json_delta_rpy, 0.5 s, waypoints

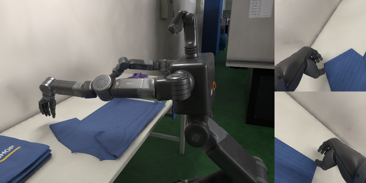R 646 -242 877, -1 0 -100, 100 -1 -1, 28, tips 15 25 124, 21 68 125, 4 68 125, -12 69 121, -28 71 109. L 752 241 875, -2 0 -100, -86 50 1, 28, tips 15 -25 125, 21 -68 125, 4 -68 125, -12 -69 122, -28 -71 109. Base. Camera -162 1110 1405, 38 -86 -33, -92 -40 -3

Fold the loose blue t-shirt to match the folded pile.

{"right": {"position": {"x": -1.2, "y": 0.1, "z": 0.7}, "rotation": {"roll": 0.0, "pitch": -0.1, "yaw": 0.0}, "thumb": {"thumb_x": -0.1, "thumb_y": 0.0, "thumb_z": 0.0}, "index": {"index_x": 0.0, "index_y": -0.4, "index_z": 0.1}, "middle": {"middle_x": 0.0, "middle_y": -0.5, "middle_z": 0.8}, "ring": {"ring_x": 0.0, "ring_y": 0.1, "ring_z": 0.0}, "little": {"little_x": 0.1, "little_y": 0.2, "little_z": 0.0}}, "left": {"position": {"x": -4.5, "y": -0.5, "z": 1.3}, "rotation": {"roll": 0.0, "pitch": -0.3, "yaw": 0.0}, "thumb": {"thumb_x": -0.1, "thumb_y": -0.1, "thumb_z": 0.0}, "middle": {"middle_x": 0.0, "middle_y": -0.1, "middle_z": 0.0}, "little": {"little_x": 0.0, "little_y": -0.2, "little_z": 0.0}}, "base": {"forward": -2.4, "left": -0.1, "turn_left": 0.0}}
